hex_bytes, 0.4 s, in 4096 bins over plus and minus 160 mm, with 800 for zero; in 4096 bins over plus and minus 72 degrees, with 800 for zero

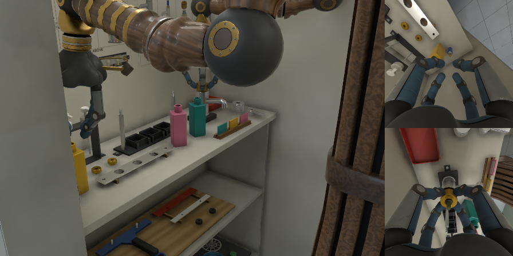R 35 361 1364, 0 100 0, 1 0 -100, 35, tips 0 -27 178, 27 1 179, 0 27 178, -27 0 178. L -270 309 786, -13 99 -2, 87 10 -49, 35, tips 0 27 179, 27 0 179, 0 -27 179, -27 0 179. Base. Camera 1354, 0 37 93, 100 1 0

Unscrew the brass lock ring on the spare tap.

8058088087FE802825D7A80065C90CA5680D9B37EFA4299A5DA80198C800800800800800800D28800800800800800800800800800800800800800800800
